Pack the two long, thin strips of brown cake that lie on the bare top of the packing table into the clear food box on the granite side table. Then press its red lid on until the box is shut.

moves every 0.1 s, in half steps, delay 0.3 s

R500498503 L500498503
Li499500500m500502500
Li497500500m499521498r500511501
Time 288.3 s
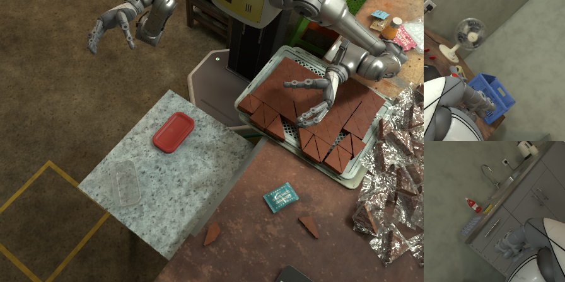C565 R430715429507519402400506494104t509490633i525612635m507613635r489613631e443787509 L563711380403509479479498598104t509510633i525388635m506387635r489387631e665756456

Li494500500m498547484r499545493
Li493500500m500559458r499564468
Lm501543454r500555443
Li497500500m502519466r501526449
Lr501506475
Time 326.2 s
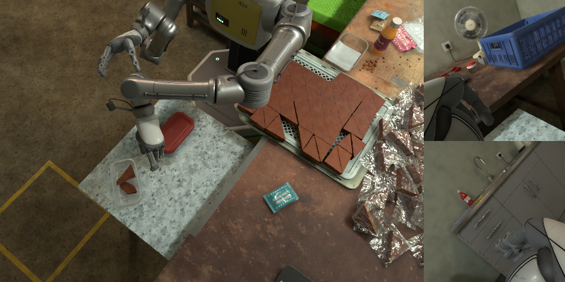C565 R430745429508518402400506493104t509490633i525612635m507613635r489613631e443817508 L457758353489593466448524582037t513486627i516412629m507453580r489456571e539707390

L621482473492498529500t498511499i500490499
L620482474492498529500t498510499i500492499
L619482472491498530500t499506499
L619484472491498530500
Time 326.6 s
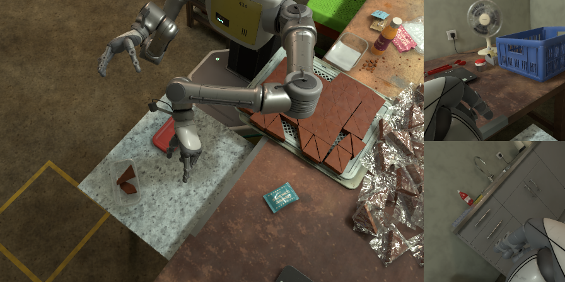C565 R430745429508519402400506493104t509490633i525612635m507613635r489613631e443817508 L484753346467585459443516580060t510501634i516395636m507453580r489456571e571705382

L615482475491498530500
L607484477491498527500
L595486478491498525500
L576488483495498519500
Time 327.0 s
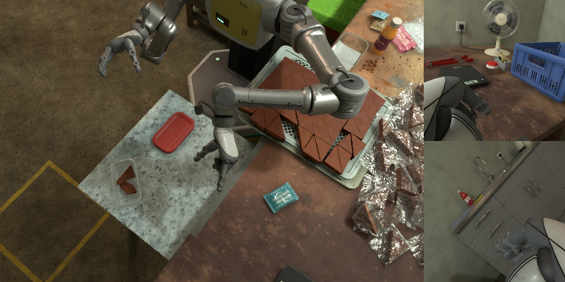C565 R430745429508519402400506493104t509490633i525612635m507613635r489613631e443817508 L507750340450573454439508579072t509510633i516389635m507453580r489456571e602706385

L555490489497500515500
L529492495
L510496500
hold
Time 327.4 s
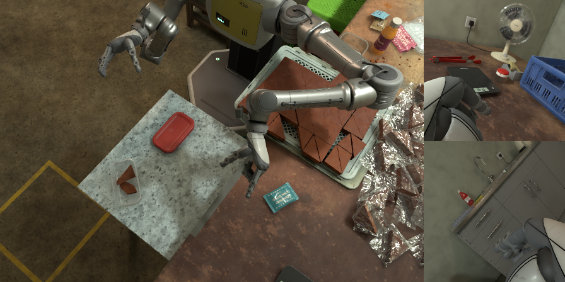C565 R430745429508519402400506494104t509490633i525612635m507613635r489613631e443817508 L527747335439561449437502578072t509510633i516389635m507453580r489456571e625707394

hold
hold
hold
L498498504
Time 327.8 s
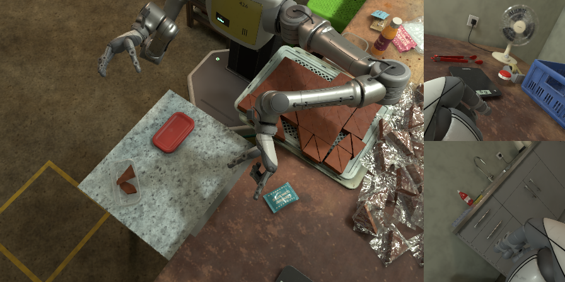C565 R430745429507519402400506494104t509490633i525612635m507613635r489613631e443817508 L530746334436558449437500578072t509510633i516389635m507453580r489456571e629707397

L495498504
hold
hold
L500496503498498501500
hold
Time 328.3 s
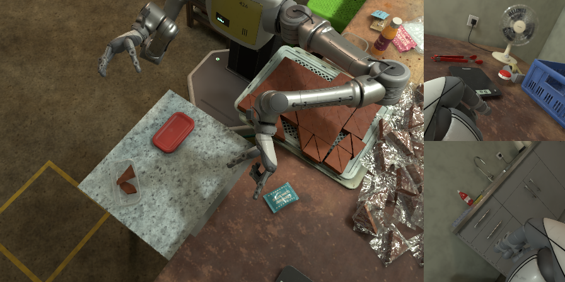C565 R430745429507519402400506494104t509490633i525612635m507613635r489613631e443817508 L530746334436558449437500578072t509510633i516389635m507453580r489456571e629707396

Rm500499500
Ri497500500m499484499r500491501
Ri494500500m498457486r499460495
Ri493500499m499441461r500434467
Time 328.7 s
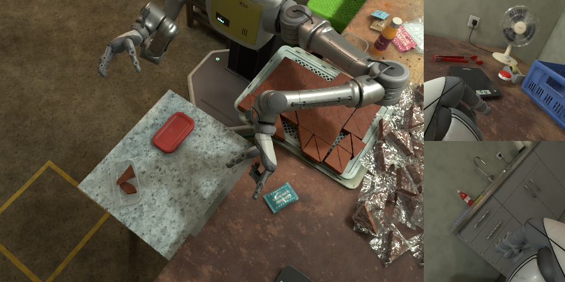C565 R430745429507519402400506494104t509490633i525612635m507613635r489613631e443817508 L530746334437557448437500578072t509510633i516389635m507453580r489456571e629707396

Ri494500499m501453449r500443446
Rm502478460r502472451
Rm501495481r501494473
Rr501500490
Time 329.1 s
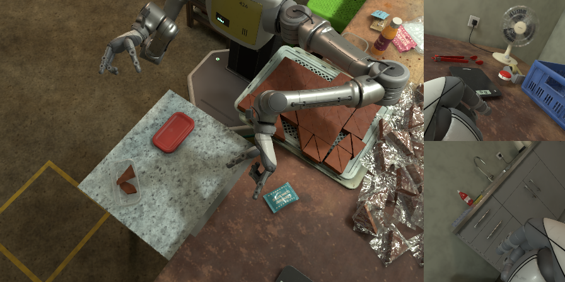C565 R430745429507519402400506494079t509490633i519612635m505559610r487557614e443817508 L530746334437557448437500577072t509510633i516389635m507453580r489456571e629707396

Rr500500494
hold
hold
R499502493501492502500
